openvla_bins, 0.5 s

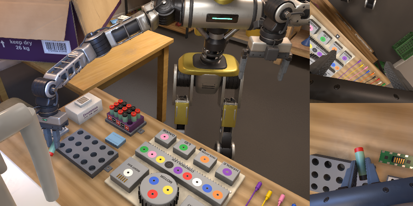R -352 142 982, -1 91 41, -96 -13 25, 20. L 331 -87 885, -1 79 62, 100 5 -5, 110. Base. Camera 797, 1 -79 -62

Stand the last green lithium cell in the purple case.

145 118 126 105 78 82 25 128 128 128 128 128 128 255 128 128 128
